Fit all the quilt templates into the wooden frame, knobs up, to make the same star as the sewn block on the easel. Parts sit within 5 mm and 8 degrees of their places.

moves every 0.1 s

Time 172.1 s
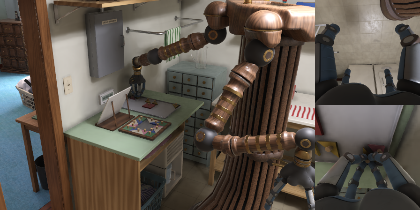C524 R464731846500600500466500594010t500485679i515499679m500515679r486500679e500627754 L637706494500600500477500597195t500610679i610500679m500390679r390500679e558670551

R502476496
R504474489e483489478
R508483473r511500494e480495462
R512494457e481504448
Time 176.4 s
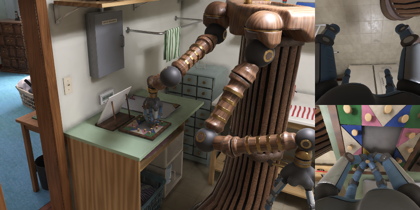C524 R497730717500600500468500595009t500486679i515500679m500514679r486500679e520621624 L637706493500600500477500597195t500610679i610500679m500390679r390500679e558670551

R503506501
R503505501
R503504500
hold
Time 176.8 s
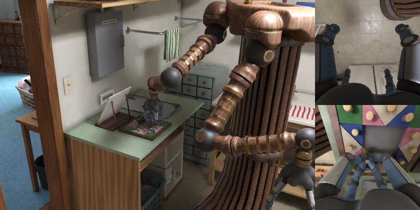C524 R498732717500600500468500595009t500486679i515500679m500514679r486500679e521622624 L637706493500600500477500597195t500610679i610500679m500390679r390500679e558670551

hold
R501501501
hold
Rt500506497i491501495m499491495r508499496
Rt500502499i497500499m500497499r503500499
R501500501t500499500i501500500m500501500r499500500
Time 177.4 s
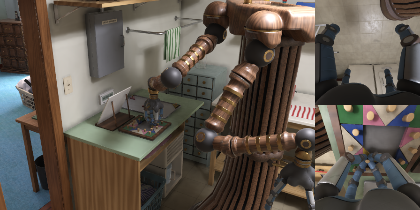C524 R498731717500600500468500595010t500485679i515499679m500515679r486500679e521622624 L637706493500600500477500597195t500610679i610500679m500390679r390500679e558670551

Rt500499500i501500500m500501500r499500500
R500500501t500498499i502500499m500502499r498500499
Rt500498499i502500499m500502499r498500499
R501500501t500495500i506500500m500506500r493500500
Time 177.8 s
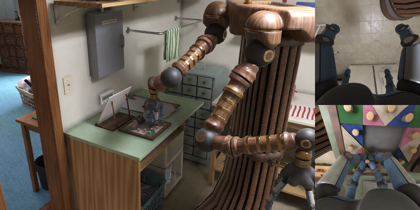C524 R498731717500600500468500595015t500482678i518499678m500517678r483500678e521622624 L637706493500600500477500597195t500610679i610500679m500390679r390500679e558670551

R501500501t500492500i509500500m500509500r490500500
R501499501i507500500r493500500
R501495501
R501490501
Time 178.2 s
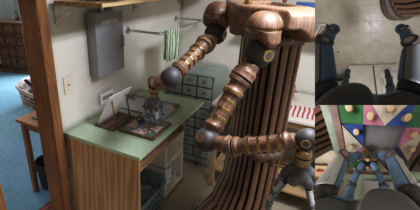C524 R498729717500600500468500595030t500475678i525499678m500525679r475500678e521621623 L637706493500600500477500597195t500610679i610500679m500390679r390500679e558670551

R499485505500499500500
R496484512500496500500e491495505
R491490528500491500500e484507518
R485497543501486500500e481522530
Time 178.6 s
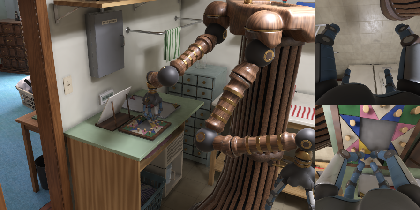C524 R495723725500600501459499591031t500475678i525499678m500525679r475500679e517621627 L637706493500600500477500597195t500610679i610500679m500390679r390500679e558670551

R482501554501482499500e479530539
R480502558501481499500e478530545
R480501560502480500500e480528548
R480501560502480501500e482526548
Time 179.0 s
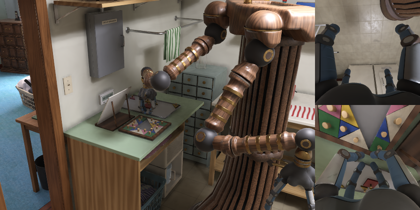C524 R486723750501600503434499575031t500475678i525499678m500525679r475500679e508634646 L637706493500600500477500597195t500610679i610500679m500390679r390500679e558670551

R480501559502480501500e484523550
R480501559502480501500e485519551
R480501559502480502500e487516552
R480501559502480502500e488513553
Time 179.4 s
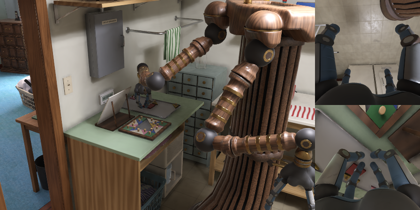C524 R477724776500600505414498552031t500475678i525499678m500525679r475500679e501642669 L637706493500600500477500597195t500610679i610500679m500390679r390500679e558670551

R479500559502480502500e490510554
R479500559502480503500e491506555
R479501559503480503500e492502555
R479501559503480503500e494499556
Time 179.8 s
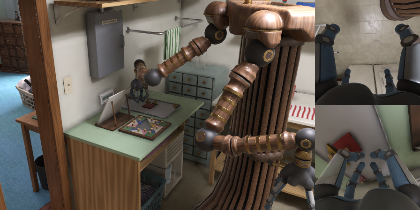C524 R468724802497600506403496523031t500475678i525499678m500525679r475500679e497645695 L637706493500600500477500597195t500610679i610500679m500390679r390500679e558670551

R479500559502480503500e495495558
R479499559502480503500e497492561
R478499559502480503500e500489562
R479500558502480503500e504486563
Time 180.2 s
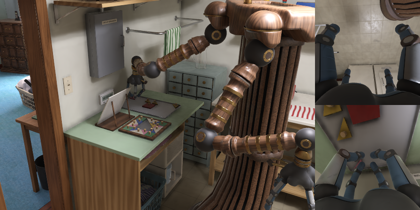C524 R459724828494600506400494492031t500475678i525499678m500525679r475500679e496641723 L637706494500600500477500597195t500610679i610500679m500390679r390500679e558670551

R482502551502483503500e507485558
R485504542502486503500e509486549
R490505525502491503500
R495504511
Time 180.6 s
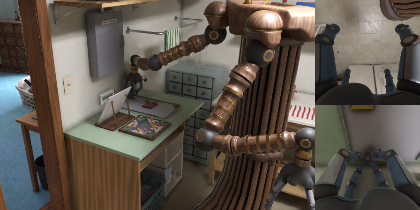C524 R454726843491599505404492474031t500475678i525499678m500525679r475500679e500636745 L637706494500600500477500597195t500610679i610500679m500390679r390500679e558670551

hold
R499500500501500501500
hold
R500500500
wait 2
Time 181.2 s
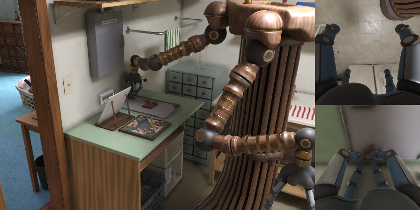C524 R453726844490599506404492474031t500475678i525499678m500525679r475500679e500636746 L637706494500600500477500597195t500610679i610500679m500390679r390500679e558670551

hold
hold
R501500499
R501499498
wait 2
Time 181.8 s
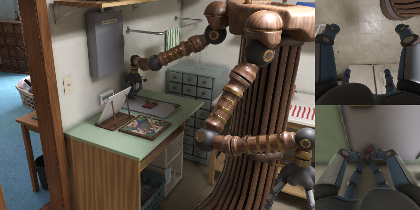C524 R453726843490599506404492474031t500475678i525499678m500525679r475500679e500636745 L637706494500600500477500597195t500610679i610500679m500390679r390500679e558670551

hold
R500508500t500504500i496501500m500496500r504500500
R499514500
R500514500t500504500i496500500m500495500r504500500
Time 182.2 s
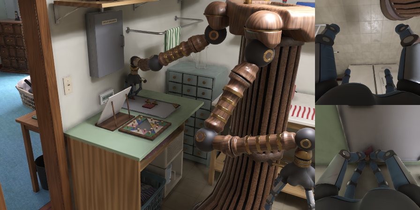C524 R453728843490599506404492474027t500477678i524500679m500524679r477500679e501637746 L637706494500600500477500597195t500610679i610500679m500390679r390500679e558670551

R501509500t500504500i495500500m500495500r505500500
R501505499t500504500m500495500r505500500
Rt500504500i495500500m500495500r505500500
R501500500t500504500i495500500m500495500r505500500
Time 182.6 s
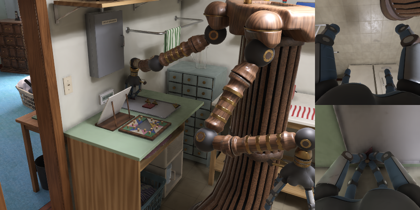C524 R453732843490599506404492474015t500482678i518500679m500517679r483500679e502637747 L637706494500600500477500597195t500610679i610500679m500390679r390500679e558670551

Rt500504500i495500500m500495500r505500500
Rt500500501i497500500m500499500r503500500
R501499500t500502499i495500497m500495497r505500497
R501492500t500505496i491500494m500490494r509500494
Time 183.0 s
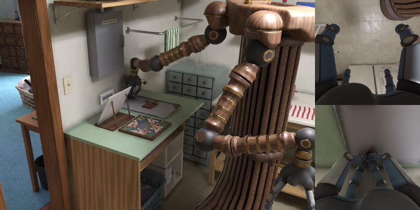C524 R453732843490599506404492474012t500484679i516500680m500516680r485500680e502637747 L637706494500600500477500597195t500610679i610500679m500390679r390500679e558670551

R502482499t500508495i488500492m500487492r512500492
R503474494m500489493
R504472487i489500494m500489494e488495477
R509481471e488504461
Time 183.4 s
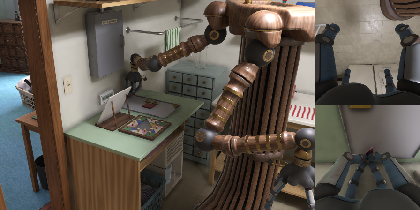C524 R453723842489599506404491474010t500485678i515500678m500514678r486500678e498636740 L637706494500600500477500597195t500610679i610500679m500390679r390500679e558670551

R515494455e493515446
R519501443e499523437
R521501438e504523434
R523501437499499499500e509521435
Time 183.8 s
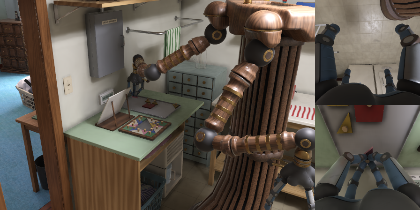C524 R459720821489599507404491474010t500485678i515500678m500514678r486500678e497645713 L637706494500600500477500597195t500610679i610500679m500390679r390500679e558670551

R523501437e513518437
R522502437e517516439
R522503437e520514440
R522502438499499499500e523511442
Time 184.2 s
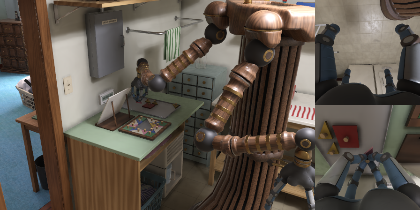C524 R468719794488599507404491473010t500485678i515500678m500514678r486500678e504652685 L637706493500600500477500597195t500610679i610500679m500390679r390500679e558670551

R521502439e525508444
R519501440e526503446
R519502440e528500447
R517502439e530496447
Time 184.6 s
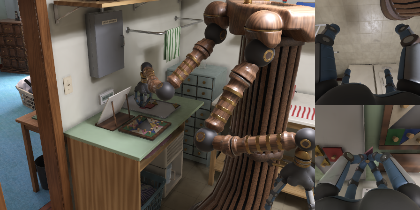C524 R478719764488599507404491473010t500485678i515500678m500514678r486500678e517655660 L637706493500600500477500597195t500610679i610500679m500390679r390500679e558670551

R516502438e531493448
R514503440e531489451
R512504445e531487456
R508505459e523489469
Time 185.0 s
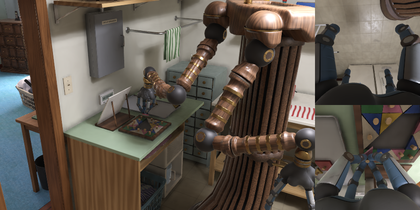C524 R483720741488599507404491473010t500485678i515500678m500514678r486500678e531651638 L637706493500600500477500597195t500610679i610500679m500390679r390500679e558670551

R504506477499499499500e512494484
R502505491
R501503498
hold
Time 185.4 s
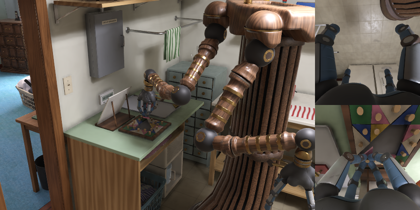C524 R484721732489599506404491472010t500485678i515500678m500514678r486500678e535649633 L637706493500600500477500597195t500610679i610500679m500390679r390500679e558670551

hold
hold
R500501501
hold
R500502502i490500495
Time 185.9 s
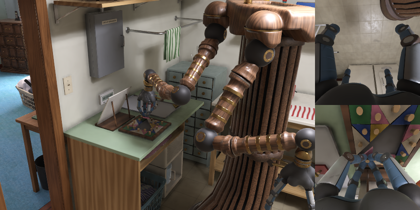C524 R484722731489599506404491472010t500485678i515500678m500514678r486500678e535649633 L637706493500600500477500597195t500610679i610500679m500390679r390500679e558670551

hold
hold
R501506502
R501511502
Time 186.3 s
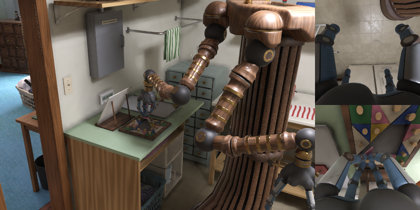C524 R484722732489599506404491472010t500485678i515500678m500514678r486500678e535650634 L637706493500600500477500597195t500610679i610500679m500390679r390500679e558670551

R501514502500499500500
R501515501
R501513501
R501509501
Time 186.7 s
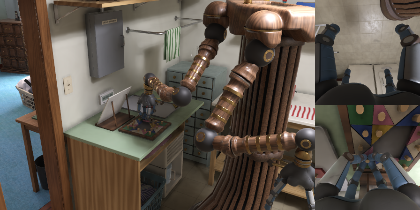C524 R484728732490599506405492471010t500485678i515500678m500514678r486500678e536652635 L637706493500600500477500597195t500610679i610500679m500390679r390500679e558670551

R501506502
R501505503
R502505504
R502504504
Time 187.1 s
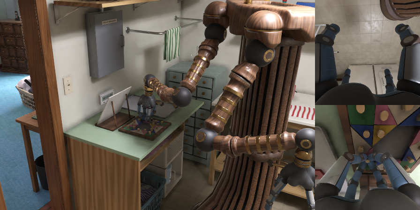C524 R484731733489599506405492471010t500485678i515500678m500514678r486500678e537653636 L637706493500600500477500597195t500610679i610500679m500390679r390500679e558670551

R501503503
hold
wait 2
R501501501t500504498i495500497m500495497r505500497
R501500501t500501500i499500500m500499500r501500500
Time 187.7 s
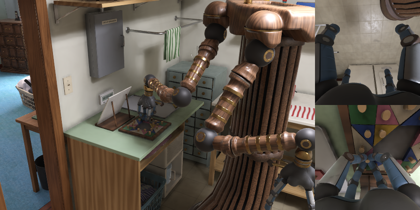C524 R484731733489599506405492471010t500485678i515500678m500515678r486500678e536653636 L637706493500600500477500597195t500610679i610500679m500390679r390500679e558670551

Rt500499500i501500500m500501500r499500500
R500500501t500498500i502500500m500501500r499500500
R500500501t500498499i502500499m500502499r498500499
R501500501t500497499i503500499m500503499r497500499
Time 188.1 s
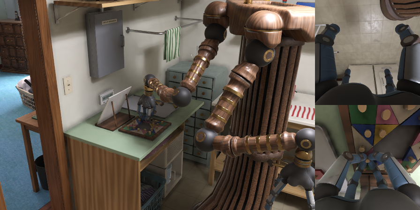C524 R484731734489599506405492471014t500483678i517500678m500516679r484500679e536653636 L637706493500600500477500597195t500610679i610500679m500390679r390500679e558670551

Rt500493500i507500500m500508500r492500500
R501499500
R501495500i505500501r494500501
R501490502t500498501
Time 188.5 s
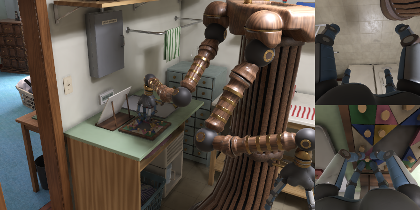C524 R484729733489599506405491471028t500476678i524500678m500524679r476500678e536653636 L637706493500600500477500597195t500610679i610500679m500390679r390500679e558670551

R502486506m500501500e492496502
R503485514m500501500e487497507
R505491531499500499500
R508498548499501498500
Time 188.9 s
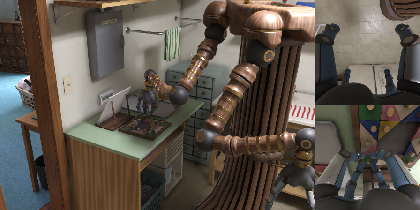C524 R485723740490599506405492471030t500475679i524500679m500525679r475500679e531653640 L637707493500600500477500597195t500610679i610500679m500390679r390500679e558670551

R510501560498501498500e473516550
R511501565498500498500e472515557
R511501565499500498500e475513558
R511501562499501498500e479510556
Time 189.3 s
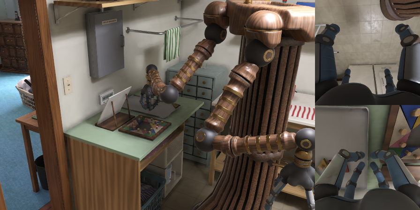C524 R490724767494600503404495472031t500475679i524500679m500525679r475500679e520660665 L637706493500600500477500597195t500610679i610500679m500390679r390500679e558670551

R510500559e487511556
R510501557500501499500
R510501555500501499500
R509501556500500499500
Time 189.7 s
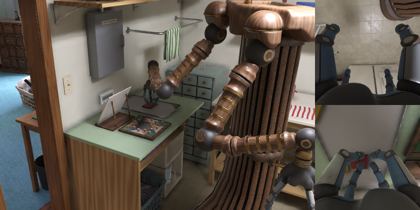C524 R495724792498600501404498473031t500475679i524500679m500525679r475500679e514663690 L637706493500600500477500597195t500610679i610500679m500390679r390500679e558670551

R509501556500500499500e482489551
R508504551500501499500e482485546
R506506542e490489539
R504507526501500500500
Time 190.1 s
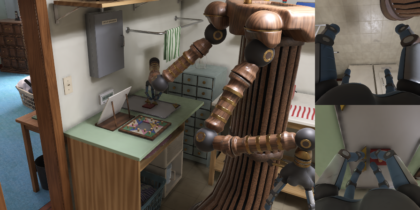C524 R498725812500600499403500474031t500475679i524500679m500525679r475500679e508658711 L637706494500600500477500597195t500610679i610500679m500390679r390500679e558670551

R502506511
hold
R500501500
R500501500
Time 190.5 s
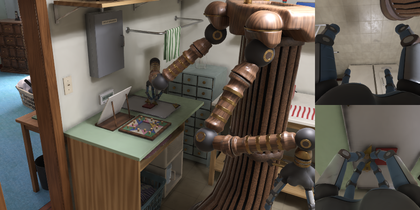C524 R499726817500600500403500474031t500475679i524500679m500525679r475500679e508658714 L637706493500600500477500597195t500610679i610500679m500390679r390500679e558670551

hold
hold
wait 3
R501500499
hold
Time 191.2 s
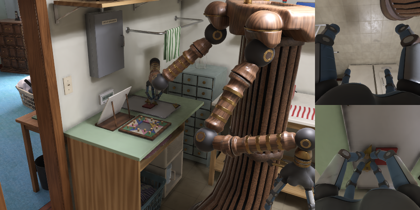C524 R499727817500600500403500474031t500475679i524500679m500525679r475500679e508658714 L637706494500600500477500597195t500610679i610500679m500390679r390500679e558670551

hold
R501502500t500501500r501500500
R502508500t500505500i495500500m500495500r505500500
R502514500t500505500
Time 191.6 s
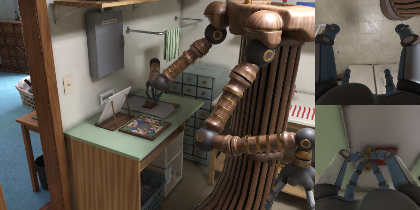C524 R499728817500600500403500474028t500477679i524500679m500524679r476500679e509659713 L637706493500600500477500597195t500610679i610500679m500390679r390500679e558670551

R501514500t500505500i495500500m500495500r505500500
R501510500t500505500i495500500m500495500r505500500
Rt500505500i495500500m500495500r505500500
Rt500506500i495500500m500495500r506500500
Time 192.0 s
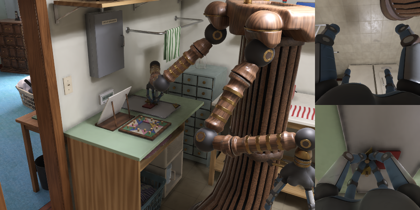C524 R499732817500600500403500474017t500482679i518500679m500519679r482500679e510660714 L637706494500600500477500597195t500610679i610500679m500390679r390500679e558670551

Rt500506500i494500500m500494500r506500500
Rt500501499i497500499m500499499r501500499
Rt500504497i495500496m500494496r506500496
R501500500t500507496i491500494m500490494r510500494
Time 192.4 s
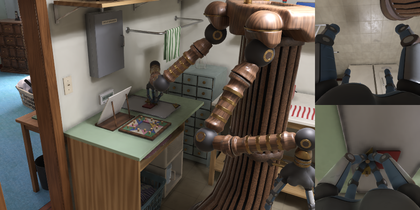C524 R499732817500600500403500474011t500485679i515500679m500516679r484500679e510660714 L637706493500600500477500597195t500610679i610500679m500390679r390500679e558670551

R501493500t500509495i488500493m500487493r513500493
R501484500
R500476496500502500500e491491495
R499474489500506500500e489490489
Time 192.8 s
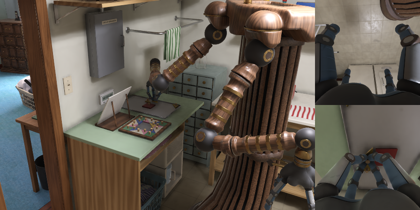C524 R499726816499600500403499475009t500487679i514500678m500515679r486500679e508659713 L637706494500600500477500597195t500610679i610500679m500390679r390500679e558670551

R495484473500513500500e491493474
R492495458500521499500e493494459
R490500447499526499500e495491449
R490501442499528500500e496487444
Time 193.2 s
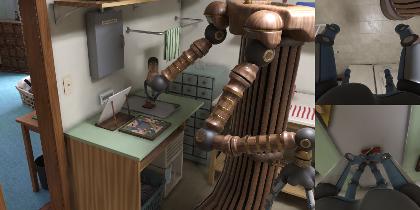C524 R495721800499600501400499503009t500487679i514500678m500515679r486500679e505655696 L637706493500600500477500597195t500610679i610500679m500390679r390500679e558670551

R490501440499529500500e496483442
R490501440499529499500e497480443
R489501440499529499500e499476444
R488501440499530499500e501472445
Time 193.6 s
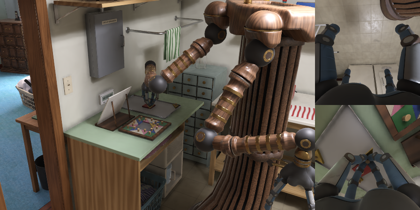C524 R490721774499600501411499546009t500487679i514500678m500515679r486500679e505647670 L637706493500600500477500597195t500610679i610500679m500390679r390500679e558670551

R489501440499530499500e503469447
R489501440499529500500e505467449
R489501440499529500500e507466451
R490501441499528499500e509465455
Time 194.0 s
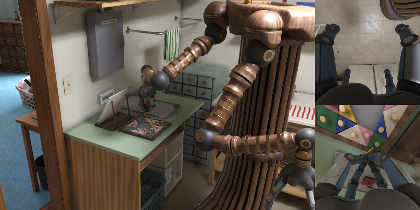C524 R485721750499600501436499576009t500487679i514500678m500515679r486500679e507633647 L637706493500600500477500597195t500610679i610500679m500390679r390500679e558670551

R490502446499526499500e511467460
R491503453499523500500e511471468
R495505469499516500500e507481480
R497505484500509500500
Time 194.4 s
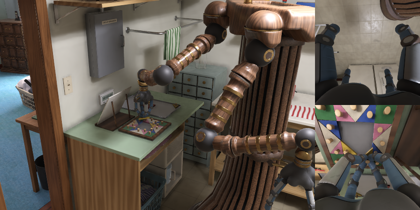C524 R481722727500600500470500595009t500487679i514500678m500515679r486500679e512621633 L637707493500600500477500597195t500610679i610500679m500390679r390500679e558670551

R499504495
hold
R501501501499500500500
hold
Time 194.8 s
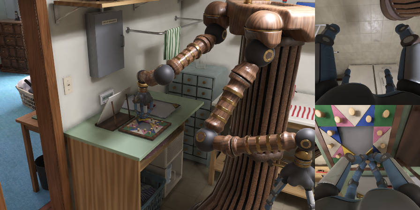C524 R481723725500600500473500596009t500487679i514500678m500515679r486500679e512621632 L637706493500600500477500597195t500610679i610500679m500390679r390500679e558670551

hold
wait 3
R501501502
hold
hold
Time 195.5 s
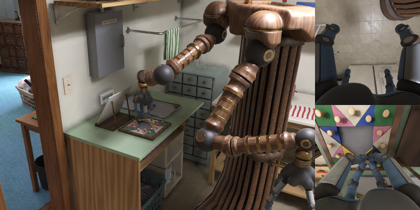C524 R481723725500600500473500596009t500487679i514500678m500515679r486500679e512621632 L637706493500600500477500597195t500610679i610500679m500390679r390500679e558670551

hold
R501506501
R501511500500499500500
R501513500
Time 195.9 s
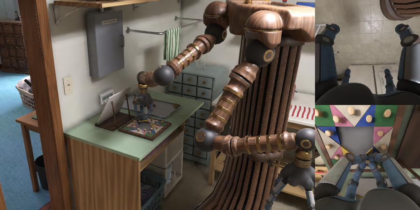C524 R481725725500600500472500596009t500487679i514500678m500515679r486500679e512622632 L637706493500600500477500597195t500610679i610500679m500390679r390500679e558670551

R501512501
R501511501
R501509501
R500507502
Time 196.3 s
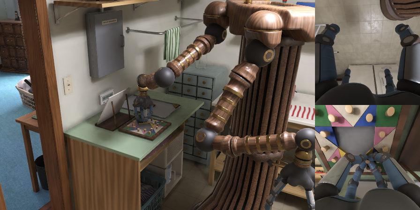C524 R481730725500600500472500596009t500487679i514500678m500515679r486500679e513625633 L637706493500600500477500597195t500610679i610500679m500390679r390500679e558670551

R500505503
R500504503
R500504503
hold
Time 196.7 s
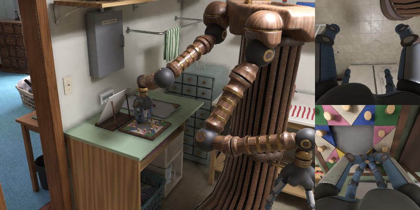C524 R480732726500600500472500596009t500487679i514500678m500515679r486500679e512626635 L637706493500600500477500597195t500610679i610500679m500390679r390500679e558670551

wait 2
Rt500504498i495500497m500494497r506500497
R501500501t500499500i499500500m500499500r501500500
R501499501i501500500m500501500r499500500
Rt500499500i501500500m500502500r498500500
